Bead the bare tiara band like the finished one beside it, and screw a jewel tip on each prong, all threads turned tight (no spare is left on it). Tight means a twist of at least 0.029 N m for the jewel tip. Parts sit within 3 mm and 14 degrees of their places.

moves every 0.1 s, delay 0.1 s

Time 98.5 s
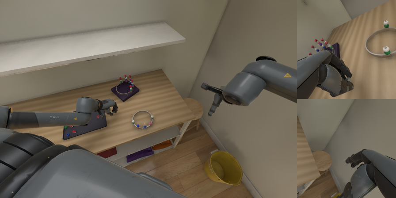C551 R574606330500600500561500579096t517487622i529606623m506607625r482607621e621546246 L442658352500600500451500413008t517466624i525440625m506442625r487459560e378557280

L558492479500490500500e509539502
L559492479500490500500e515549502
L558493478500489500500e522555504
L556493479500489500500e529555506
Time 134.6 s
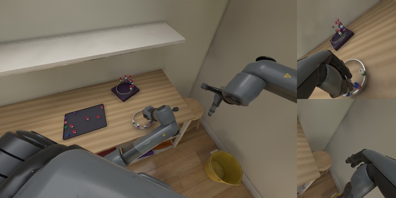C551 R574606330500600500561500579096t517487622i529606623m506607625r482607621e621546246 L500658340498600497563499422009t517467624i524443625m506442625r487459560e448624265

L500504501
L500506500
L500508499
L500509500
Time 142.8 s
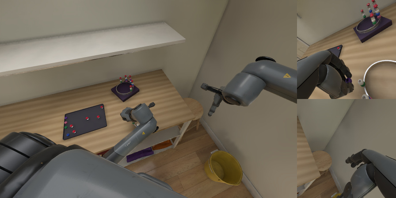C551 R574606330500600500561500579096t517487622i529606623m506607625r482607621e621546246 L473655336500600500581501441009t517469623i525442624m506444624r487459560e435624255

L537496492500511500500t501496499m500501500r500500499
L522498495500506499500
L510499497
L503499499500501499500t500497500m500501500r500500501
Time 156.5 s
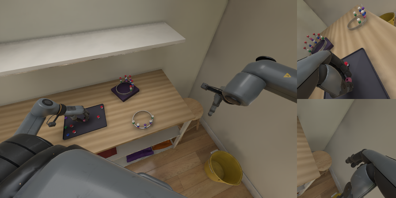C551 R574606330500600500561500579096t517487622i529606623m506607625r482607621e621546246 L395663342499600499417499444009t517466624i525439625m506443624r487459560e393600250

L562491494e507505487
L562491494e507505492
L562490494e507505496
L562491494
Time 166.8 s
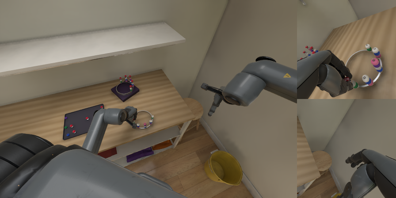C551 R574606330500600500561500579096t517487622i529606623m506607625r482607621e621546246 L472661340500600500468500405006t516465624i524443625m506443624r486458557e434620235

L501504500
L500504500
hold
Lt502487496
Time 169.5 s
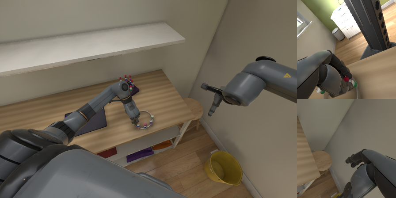C551 R574606330500600500561500579096t517487622i529606623m506607625r482607621e621546246 L472662341500600500436500577007t515466624i524443626m506442625r486458556e412606292

L501501500500487500500t500502500i500498500m500497500
L501502500500474500500t500502500i500497500m500497500
L501501500500462500500t501506500i501491499m500494500r500501503e490510467
L501499499501455500500t501505500r500501505
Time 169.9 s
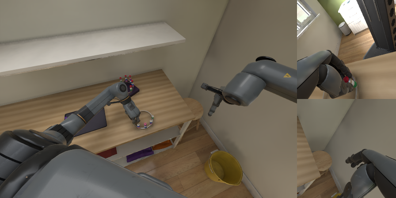C551 R574606330500600500561500579096t517487622i529606623m506607625r482607621e621546245 L472662341500600500422500562012t515468624i525440626m506440625r486458556e411607287

L500499499501453500500t501502500i501495499r500501505
L500500499501452500500i500499500r500501506e496508451
L501500499501452500500i500502500r500501505
L501499500501452500500r500501504
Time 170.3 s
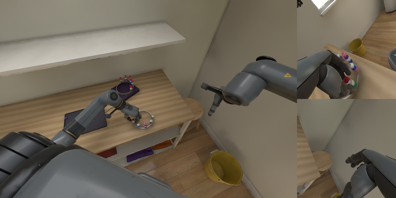C551 R574606330500600500561500579096t517487622i529606623m506607625r482607621e621546246 L472662341500600499400500496022t516472624i525433625m506435625r487459562e407612268

L501499500501452500500e513509455
L501499500501453500500r500500501
L501498501501459500500
L501498501501467501500e537511469
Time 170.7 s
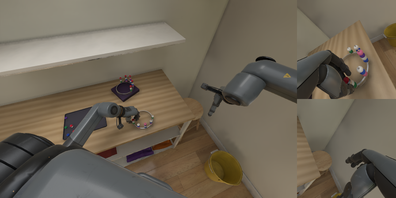C551 R574606330500600500561500579096t517487622i529606623m506607625r482607621e621546246 L472662341500600499428500430020t516472624i525435625m506435625r487460566e413615248

L501500500500481501500
hold
L500501500
hold
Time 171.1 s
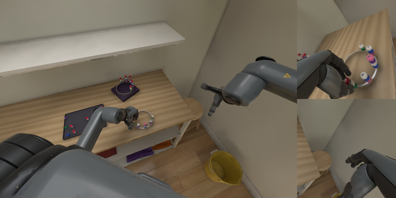C551 R574606330500600500561500579096t517487622i529606623m506607625r482607621e621546246 L472662341500600500453500412020t516472624i525435625m506435625r487460566e422618240

Lt501496500i500502500m500503500
L499499499t501494500i500505500m500506500
Lt500494500
L499500499t500494500i500505500m500506500
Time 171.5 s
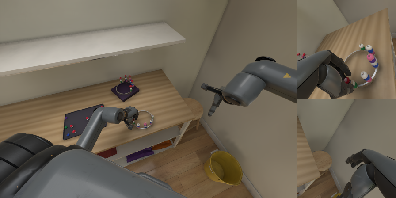C551 R574606330500600500561500579096t517487622i529606623m506607625r482607621e621546246 L472662341500600500453500412015t517469624i525437625m506437625r487460566e423618240

Lt500499500i500505500m500506500
Li500503500m500503500
Lt500495498i500502499m500502498
Lt501489497i500502499m500502498r500500498
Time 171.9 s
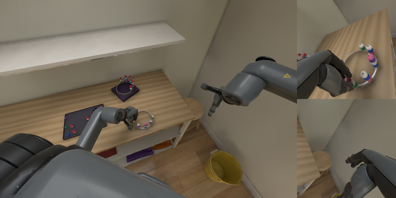C551 R574606330500600500561500579096t517487622i529606623m506607625r482607621e621546246 L472662340500600500453500412009t517467624i525441625m506443626r487460566e422618240

L499501500500502500500t501486495i500503498m500503497r500500497
L499501500500513500500t501488496i500504498m500504498e493499507
L500502500500526500500i500505498r500500497
L500502500499538500500t501490497m500505498r500500497
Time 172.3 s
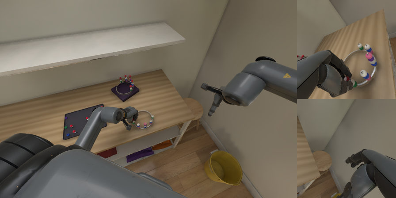C551 R574606330500600500561500579096t517487622i529606623m506607625r482607621e621546246 L472662340500600500446500416007t517464623i525440624m506442624r487460564e421618241

L500503500499546500500
L499503500499548499500r500500497e480492545
L499503500499548500500
L499503500499549500500
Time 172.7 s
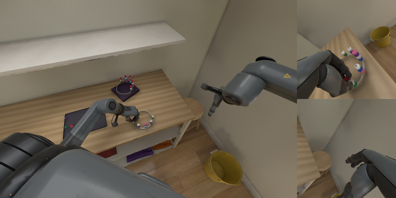C551 R574606330500600500561499579096t517487622i529606623m506607625r482607621e621546246 L472662341500600500406500466006t517464623i525441624m506442624r487460561e410614258

L500503500499549500500r500499498e503492549
L500503500499549500500
L499502500499547500500
L500502500499541501500m500504499r500499499
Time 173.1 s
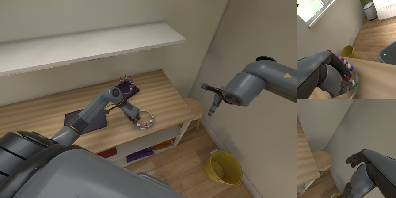C551 R574606330500600500561499579096t517487622i529606623m506607625r482607621e621546246 L472662341500600501407500538006t517464623i525441624m506442624r487459558e409610279

L500502500499533501500
L499502500499519501500e509497515
hold
hold
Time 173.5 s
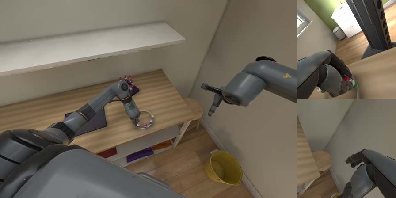C551 R574606330500600500561500579096t517487622i529606623m506607625r482607621e621546246 L472662341500600500435500576006t517464623i525441624m506442624r487458557e413607291

L500502499t501492498i500504499m500504499r500499499
Lt500497500i500501500m500501500r500499500
L500501500t500501500i500499500m500499500r500501500
L500501500500498500500t500501500i500499500m500498500r500501501
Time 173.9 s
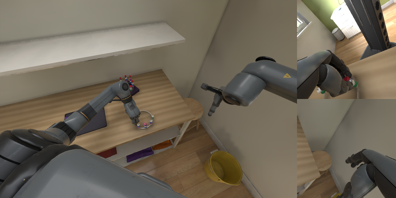C551 R574606330500600500561500579096t517487622i529606623m506607625r482607621e621546246 L472662341500600500436500577007t517465624i525440624m506442625r486457557e413607292

L500502500500487500500t500502500i500498500m500498500
L500502499500474500500t500503500i500498500m500497500
L500502499501462501500t500505500i500495500m500494500r500500501
L500501499501455501500m500495500r500501505e490511457
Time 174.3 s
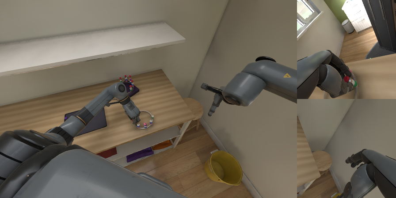C551 R574606330500600500561500579096t517487622i529606623m506607625r482607621e621546245 L472662341500600500417500556013t517467624i525438625m506439625r487458557e411608287

L500499499501452500500i500498500m500497500r500501505
L501499499501452499500r500501506
L501499499501452500500r500501505e501508451
L501500499501452500500
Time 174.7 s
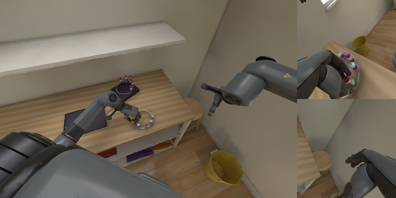C551 R574606330500600500561500579096t517487622i529606623m506607625r482607621e621546246 L472662341500600500401500487020t516471624i525435624m506435625r487459564e408612268

L501499500501452500500r500500502
L501499500501453500500
L501498500501459500500
L501498500501467500500
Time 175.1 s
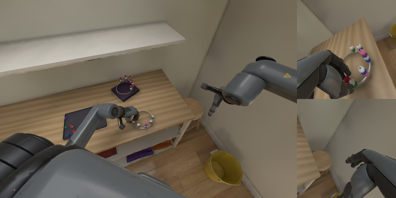C551 R574606330500600500561500579096t517487622i529606623m506607625r482607621e621546246 L472662341500600500434500425020t516471624i525435624m506435625r487460566e414616248

L500499501500481500500
hold
L500501500
hold
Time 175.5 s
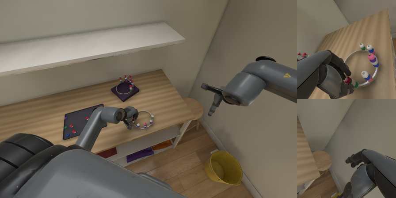C551 R574606330500600500561500579096t517487622i529606623m506607625r482607621e621546246 L471662341500600500453500412020t516471624i525435624m506435625r487460566e422618240

hold
hold
L501500499
L501500499
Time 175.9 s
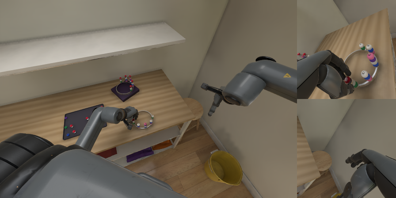C551 R574606330500600500561500579096t517487622i529606623m506607625r482607621e621546246 L472662341500600500453500412020t516471624i525435624m506435625r487460566e422618240

hold
hold
Lt500495500i500504500m500505500
L500499499
Lt500495500i500505500m500505500
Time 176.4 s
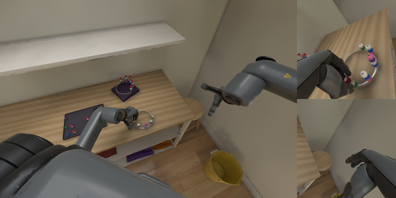C551 R574606330500600500561500579096t517487622i529606623m506607625r482607621e621546246 L472662340500600500453500412016t517469624i525437625m506437625r487460566e422618240

L500500499t500495500i500505500m500505500
Lt501500500i500505500m500505500
Li500501500m500503500
Lt501495498i500502499m500502498
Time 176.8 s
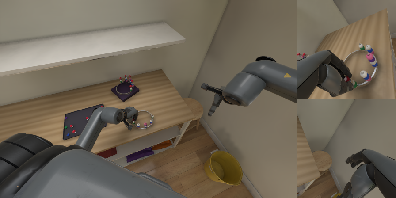C551 R574606330500600500561500579096t517487622i529606623m506607625r482607621e621546246 L472662340500600500453500412009t517467624i525441625m506442625r487460566e422618240

L500501500500502501500t501489497i500502499m500502498r500500498e502501500
L500501500500513500500t501487496i500504498m500503498r500500497e494499507
L500501500500527500500
L499502500500539500500t500490497i500505498m500504498r500500497
